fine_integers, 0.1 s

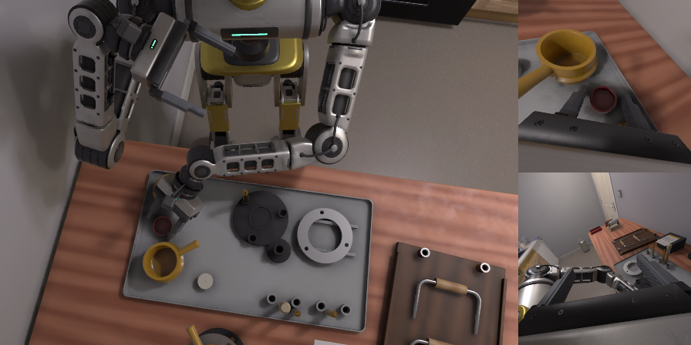R 278 -61 391, 38 88 -29, 90 -42 -11, 110. L 460 -229 26, 54 -55 -64, -71 -70 0, 62. Base. Camera 618 10 979, -29 0 -96, 3 100 -1
27771,-6108,39120,-17936,-10439,-12338,11000,46026,-22877,2572,23836,-9914,11171,6221,0,0,0

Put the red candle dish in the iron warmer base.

27771,-6112,39116,-17936,-10439,-12338,11000,46026,-22878,2472,23848,-9914,11167,4521,1,-1,0
